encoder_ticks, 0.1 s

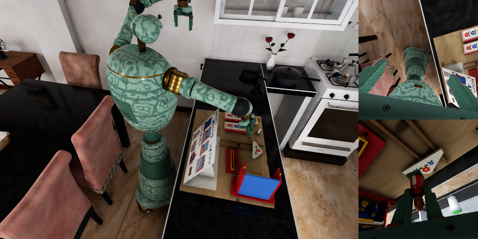R joints 63 76 -97 96 -155 87 -78, 340 -574 155, -2 -50 -87, 100 -3 0, 21. L joints 139 12 -108 68 -91 128 -172, 425 72 654, 4 0 -100, 0 -100 0, 110. Torso joints 566. Base. Camera -599 -796 1071, 55 49 -68, 66 -75 -1
2765,2918,943,3141,283,3035,1162,21,3634,2189,823,2820,1008,3500,88,110,566,0,0,2048

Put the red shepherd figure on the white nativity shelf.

2777,2994,961,3171,322,3136,1218,11,3634,2189,823,2821,1008,3500,89,110,566,0,0,2048
